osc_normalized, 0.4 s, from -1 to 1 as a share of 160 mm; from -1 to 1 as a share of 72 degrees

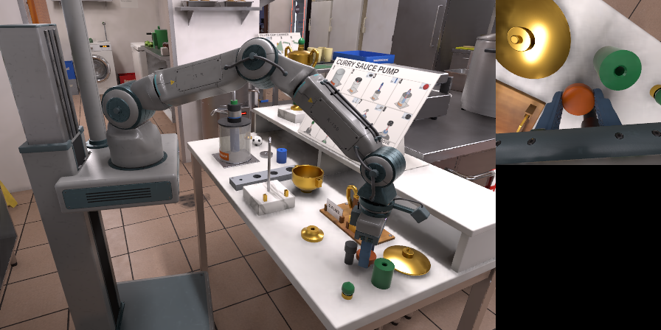R 587 -388 24, 0 0 -100, -66 -75 0, 41. Base. Camera 211 -935 527, 17 90 -41, 98 -18 0

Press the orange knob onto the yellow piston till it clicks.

[0.042, -0.009, 0.021, 0.000, 0.000, 0.000, 0.43, 0.000, 0.000, 0.000]
